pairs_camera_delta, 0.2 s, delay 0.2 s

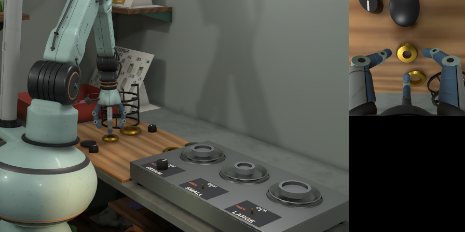R -246 40 1966, -1 96 28, -13 -28 95, 75, tips 0 -45 146, 40 22 146, -40 23 147. Base. Camera 673, 1 -96 -29

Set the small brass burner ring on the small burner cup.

position x=-1 y=+5 z=+3 rotation rx=+0.3 ry=-0.1 rz=+0.1 grip=+1 thumb thumb_x=+0 thumb_y=+0 thumb_z=+0 index index_x=+0 index_y=+0 index_z=+0 middle middle_x=+0 middle_y=+0 middle_z=+0
